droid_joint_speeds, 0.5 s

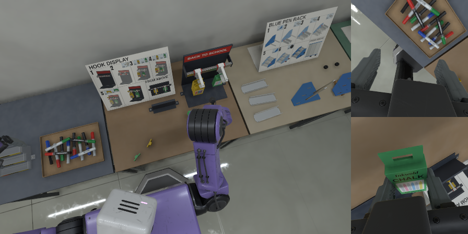R joints 142 -2 -31 129 -110 56 -106, 414 -323 924, 33 37 -87, 7 91 42, 52. L joints 171 78 36 103 -12 -146 115, 403 439 1181, 0 0 -100, 57 -82 0, 94. Torso joints 766. Base. Camera 154 -134 1919, 29 -8 -95, -27 -96 0

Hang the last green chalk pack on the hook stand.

[-0.06, 0.09, -0.22, 0.00, 0.41, 0.14, 1.04, 0.54, 0.00, 0.00, 0.00, 0.00, 0.00, 0.00, 0.00, 0.00, 0.000, 0.000, 0.000, 0.000]
